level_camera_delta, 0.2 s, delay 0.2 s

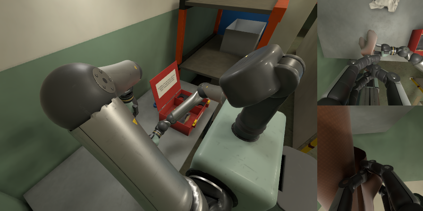R -106 814 435, -55 13 -83, 83 0 -55, 0, tips 0 -6 144, 23 -13 140, 0 8 149, -23 -11 141. L -135 543 462, 0 100 -1, 59 1 81, 0, tips 0 -1 141, 23 13 139, 0 -14 149, -23 13 140. Base. Camera 1016, -1 69 73, 100 1 0

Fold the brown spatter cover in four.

R502499504501500498501t500523485i500499500m500478490r500498498 L500500499500498500500t500485489i500500500m500523490r500500500 B500500500
